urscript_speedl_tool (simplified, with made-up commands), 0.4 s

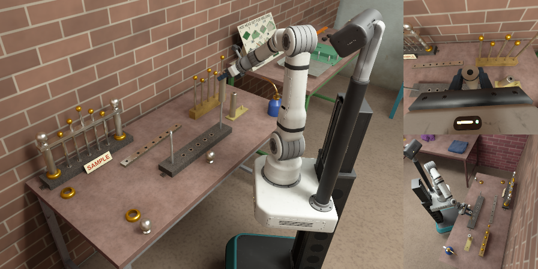R 110 737 1510, -63 64 44, 57 0 82, 35. Base. Camera 1864, 1 58 81, 100 -1 0

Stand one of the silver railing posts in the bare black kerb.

speedl(in_tool([-0.017, 0.000, 0.013, 0.00, 0.00, 0.00]), a=5)
rq_move(255)
set_base([0.000, 0.000, 0.000])
